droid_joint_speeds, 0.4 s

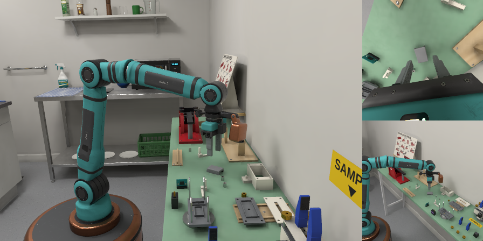R joints 15 6 95 0 79 12, 698 -176 87, 0 0 -100, 46 89 0, 51. Camera 761 -1205 490, -17 95 -26, 98 17 -3

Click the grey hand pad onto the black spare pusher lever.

[0.01, 0.01, 0.04, 0.00, -0.06, -0.02, 0.53]
